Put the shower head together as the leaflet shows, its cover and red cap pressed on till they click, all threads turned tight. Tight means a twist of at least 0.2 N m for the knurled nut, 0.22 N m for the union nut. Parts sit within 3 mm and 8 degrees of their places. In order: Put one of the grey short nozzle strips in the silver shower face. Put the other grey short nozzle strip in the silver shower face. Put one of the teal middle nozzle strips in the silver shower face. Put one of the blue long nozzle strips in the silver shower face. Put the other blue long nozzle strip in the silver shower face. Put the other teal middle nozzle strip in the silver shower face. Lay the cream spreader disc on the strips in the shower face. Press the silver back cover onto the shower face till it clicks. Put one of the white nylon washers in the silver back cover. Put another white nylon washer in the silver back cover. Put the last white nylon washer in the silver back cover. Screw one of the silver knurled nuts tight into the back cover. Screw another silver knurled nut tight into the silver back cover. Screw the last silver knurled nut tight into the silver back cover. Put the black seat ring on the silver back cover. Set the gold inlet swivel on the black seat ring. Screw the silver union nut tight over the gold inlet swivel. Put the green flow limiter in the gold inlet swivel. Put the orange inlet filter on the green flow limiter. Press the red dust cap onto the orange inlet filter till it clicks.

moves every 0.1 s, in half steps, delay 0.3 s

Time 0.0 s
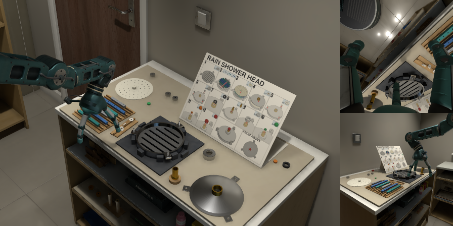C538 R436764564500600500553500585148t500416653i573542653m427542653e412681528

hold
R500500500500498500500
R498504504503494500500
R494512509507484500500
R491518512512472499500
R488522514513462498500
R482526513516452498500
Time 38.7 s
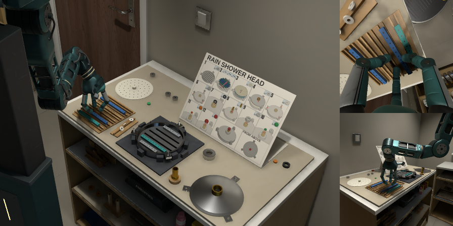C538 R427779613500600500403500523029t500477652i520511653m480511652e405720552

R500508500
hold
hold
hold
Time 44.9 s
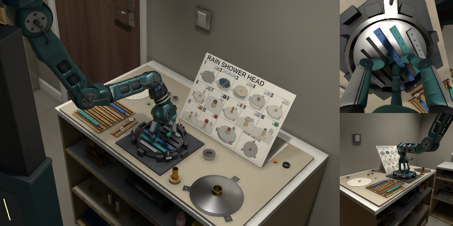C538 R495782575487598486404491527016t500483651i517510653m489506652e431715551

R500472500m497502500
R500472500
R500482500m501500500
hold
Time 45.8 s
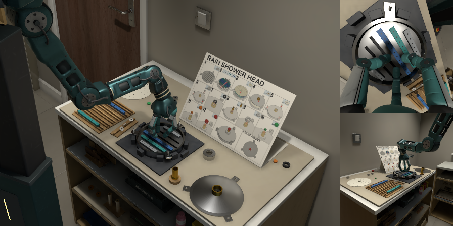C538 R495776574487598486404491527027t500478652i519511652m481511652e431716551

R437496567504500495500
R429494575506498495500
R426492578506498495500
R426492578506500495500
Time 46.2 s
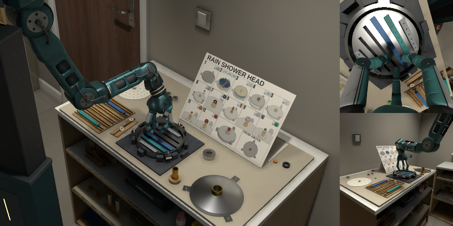C538 R488775583489599488404493526029t500477652i520511652m480511652e426717553

R429492578508500497500
R429494578506498498500
R427494579505498496500
R427494579506500495500
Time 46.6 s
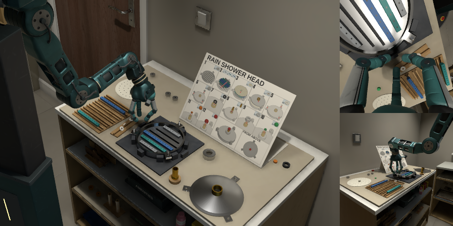C538 R472773600494599492403496525029t500477652i520511652m480511652e420717556

R427494579506500495500
R432494576506500495500
R440498567506498498500
R458512544504498499500
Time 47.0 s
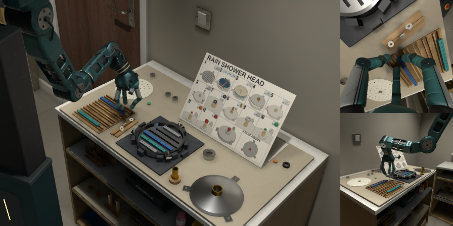C538 R456772618498600496403498525029t500477652i520511652m480511652e415715565

R480520523
R493514508
hold
hold
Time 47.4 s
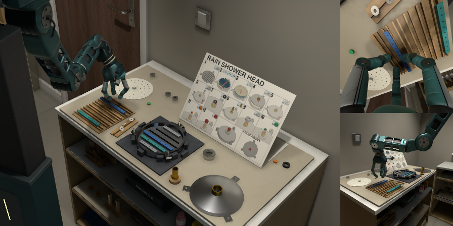C538 R445773631500600499403500524029t500477652i520511652m480511652e413712571

hold
R500512500
R497526500
R499534498
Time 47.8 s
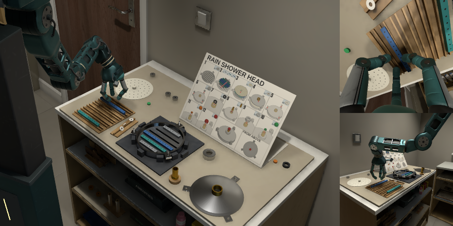C538 R445774631500600500403500524029t500477652i520511652m480511652e413712571

R499534498502498499500
R499526498
R499516498500500500500
R500508500
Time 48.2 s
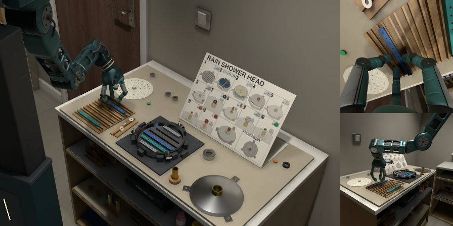C538 R444780631500600500403500523029t500477652i520511652m480511652e413712572

hold
hold
hold
R501498502
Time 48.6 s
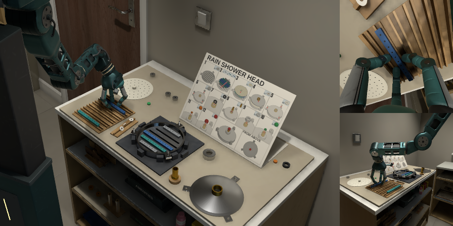C538 R444784631500600500403500523029t500477652i520511652m480511652e413712572

hold
hold
hold
Rt500505500i496497500m503498500
hold
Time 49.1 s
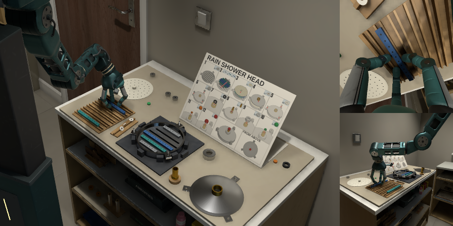C538 R444783631500600500403500523029t500477652i520511652m480511652e413712572

Rt500505500i496497500
Rt500505500i499500500m503498500
Rt500505500m503498501
Rt500499500m503498501
Rt500498500m504498500
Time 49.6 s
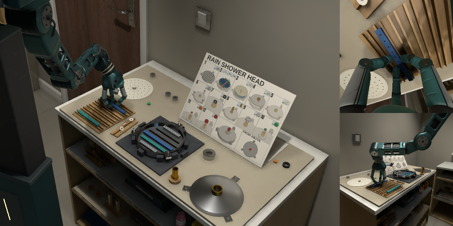C538 R444783631500600500403500523021t500483653i517510653m483510652e413712572

Rm505497500
Rm505497500
Rt500503499i496498498m503498498
Rt500504499i494497498m504498497
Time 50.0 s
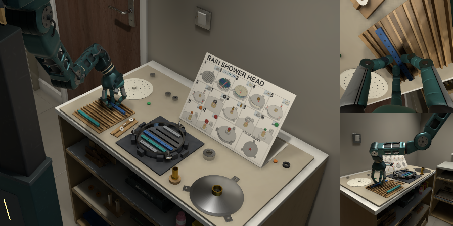C538 R444783631500600500403500523019t500482653i518510653m487508653e413712572

hold
Rt500502499i495497498
hold
hold
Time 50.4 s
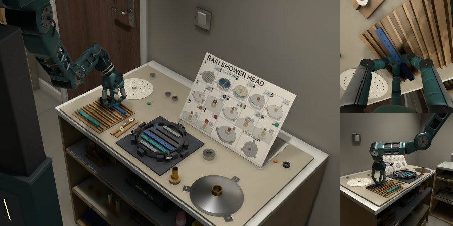C538 R444783631500600500403500523015t500485652i517510653m489507652e413712572

hold
R500482500
R503462498
R518454481498500501500
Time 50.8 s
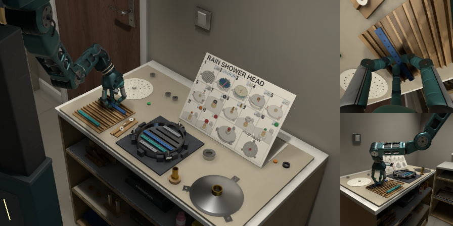C538 R444783631500600500403500523015t500486652i517510653m489506652e413712572

R541454462497500502500
R563468443495500504500
R576486431494500505500
R582496426494500505500
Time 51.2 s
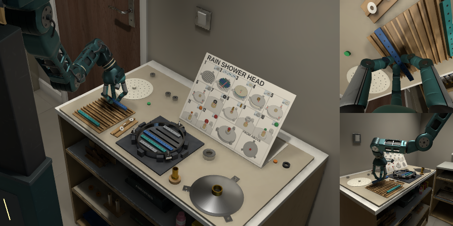C538 R449774627499600499403499523015t500486652i517510653m489506652e414714568

R581498427494500505500
R581498427492500503500
R581498427492502503500
R581498427494502505500
